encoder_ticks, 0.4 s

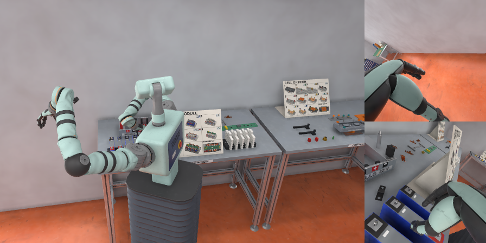R joints 76 72 -91 137 -132 132 7, 249 -307 139, 13 -22 -97, -85 -53 0, 20, tips 12 17 104, 13 63 105, 5 37 63. L joints 111 92 -57 107 140 -120 85, 399 300 527, 1 0 -100, -100 0 -1, 81, tips 13 10 103, 18 -89 104, 3 -90 105. Torso joints 316. Base. Camera -461 1245 1287, 23 -82 -52, -95 -30 4
2916,2864,1018,3605,543,3546,2131,20,12,17,104,13,63,105,5,37,63,3305,3093,1404,3267,3644,687,3010,81,13,10,103,18,-89,104,3,-90,105,316,0,0,2048

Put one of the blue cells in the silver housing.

2884,2863,1025,3607,537,3528,2174,20,13,17,104,13,63,105,5,37,63,3305,3093,1404,3266,3644,687,3010,81,13,10,103,18,-89,104,3,-90,105,316,0,0,2048
